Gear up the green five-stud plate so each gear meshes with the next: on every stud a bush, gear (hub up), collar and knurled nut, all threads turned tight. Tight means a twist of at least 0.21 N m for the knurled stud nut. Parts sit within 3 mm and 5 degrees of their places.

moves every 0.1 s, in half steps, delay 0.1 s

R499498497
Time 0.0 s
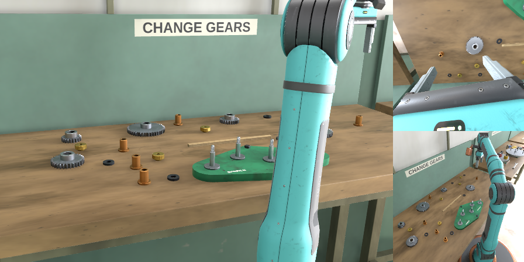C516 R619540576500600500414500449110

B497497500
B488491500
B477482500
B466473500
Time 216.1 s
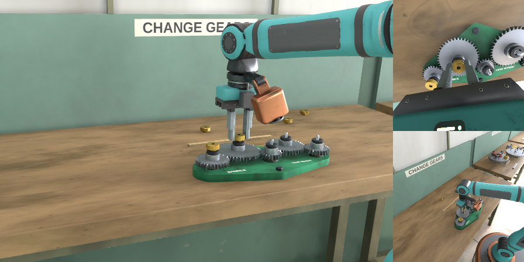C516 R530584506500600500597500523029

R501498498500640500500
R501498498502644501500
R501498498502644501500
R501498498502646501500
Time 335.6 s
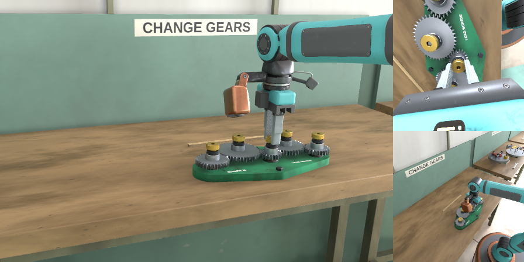C516 R550585502500600500509500400029

R501498498500646500500
R501498498500646500500
R501498498500646500500
R501498498500646500500
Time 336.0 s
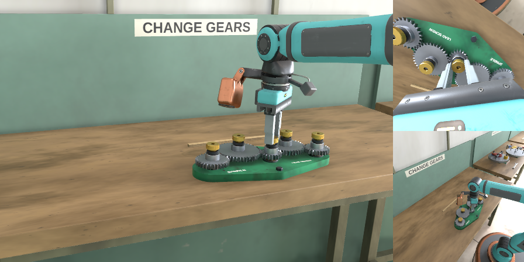C516 R550585502500600500434500424029

R501498498500646500500
R501498498500646500500
R501498498500646500500
R501498498500646500500
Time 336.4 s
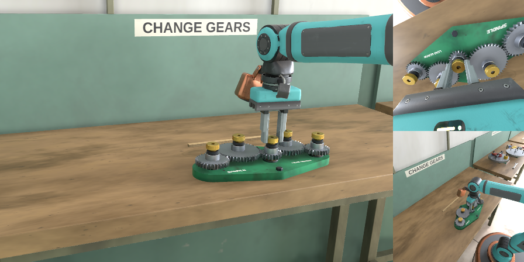C516 R550585503500600500400500495029

R501498498500646500500
R501498498500646500500
R501498498500646500500
R501498498500646500500
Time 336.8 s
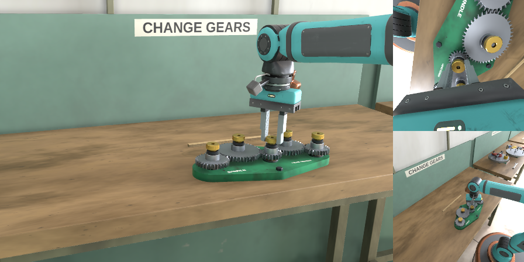C516 R550585502500600500421500561029

R501498498500648500500
R501498498500648500500
R501498498500646500500
R501498498500646500500
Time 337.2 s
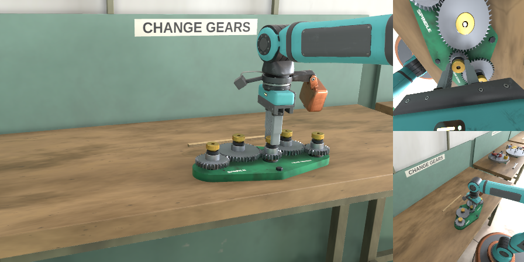C516 R550585502500600500489500599029

R501498498500646500500
R501498498500626500500
R501498498500584500500
R501498498500538500511
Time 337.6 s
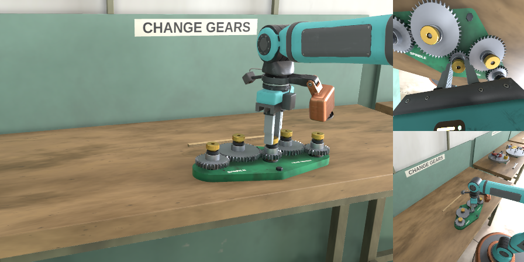C516 R550585502500600500568500573029

R501498498500500500500
R501498498500464500500
R501498498500420500500
R501498498500384500500
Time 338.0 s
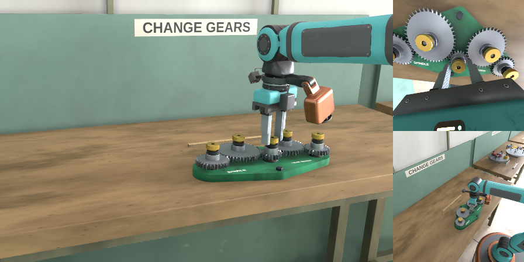C516 R550585502500600500567500574040

R501498498500362500500
R501498498500354500500
R501498498500350500500
R501498498500350500500
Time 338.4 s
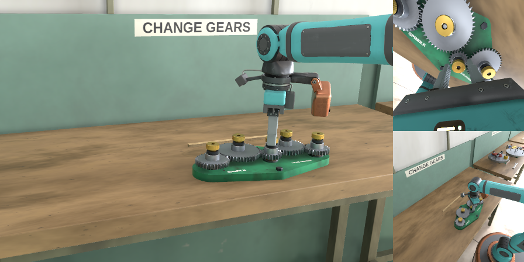C516 R550585502500600499511501599040

R501498498502350501500
R501498498502350501500
R501498498502350501500
R503498499500350500500
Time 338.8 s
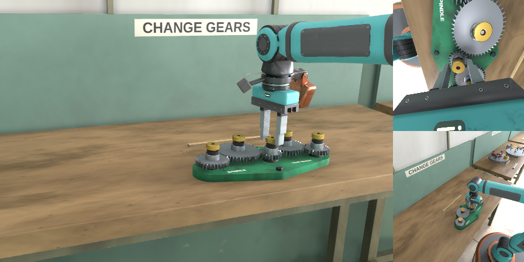C516 R550585502500600500426500568040

R503498499500350500500
R503498499500350500500
R501498498499350502500
R501498498499348502500
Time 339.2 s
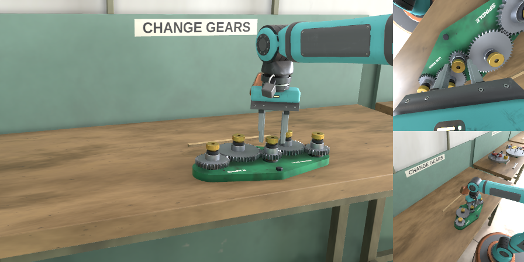C516 R550585503501600500400501502040

R501498498499348502500
R501498498500350500500
R501498498500350500500
R501498498500350500500
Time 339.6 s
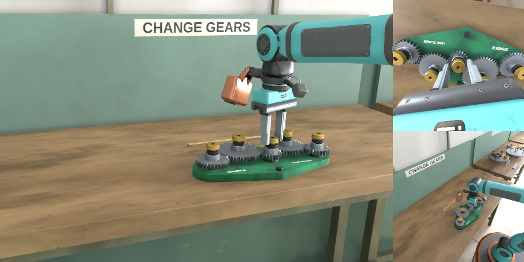C516 R550585503500600500431500427040

R501498498499350502500
R501498498499350502500
R501498498500350500500
R501498498500370500500
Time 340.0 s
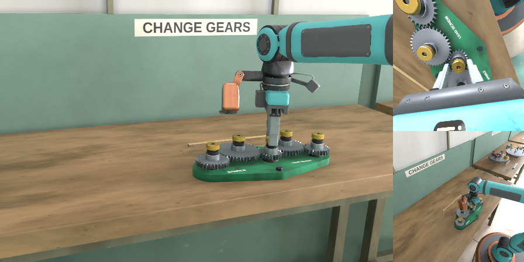C516 R550585502500600500517500402040

R501498498500412500500
hold
hold
hold
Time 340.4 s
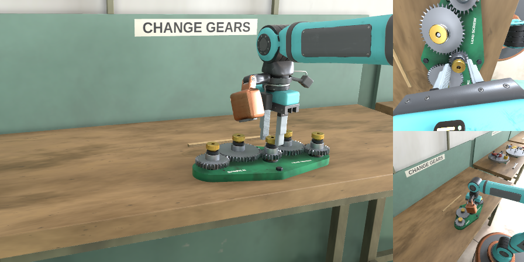C516 R550585502500600500561500421040

hold
hold
R503498499500512500460
R503498499500528500500
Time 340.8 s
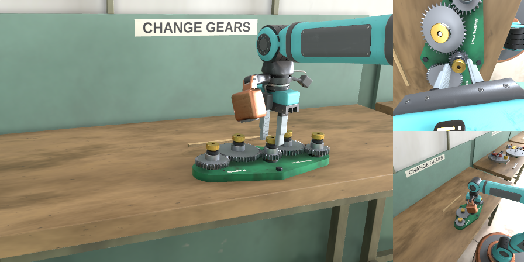C516 R550585503500600500561500421040

R503498499500564500500
R501498498500600500500
R501498498500628500500
R501498498500640500500
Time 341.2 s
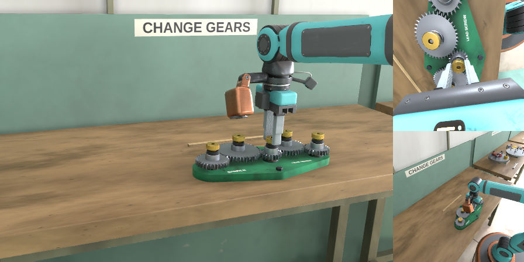C516 R550585502500600500529500404029

R501498498500644500500
R501498498500644500500
R501498498500644500500
R501498498500646500500
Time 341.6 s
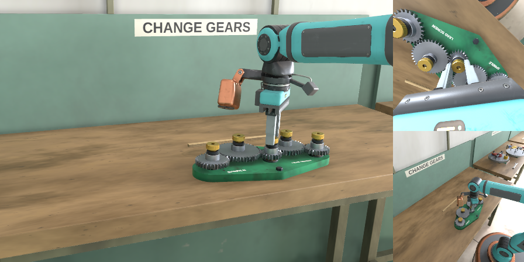C516 R550585502500600500452500412029

R501498498500646500500
R501498498500646500500
R501498498500646500500
R501498498500646500500
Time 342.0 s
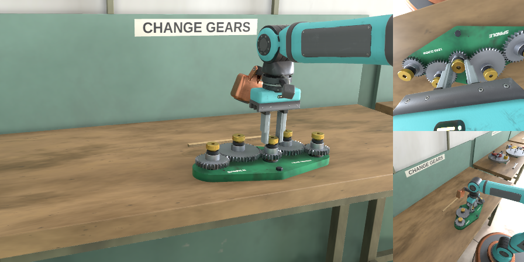C516 R550585502500600500401500483029

R501498498500644500500
R501498498500644500500
R501498498500646500500
R501498498500646500500
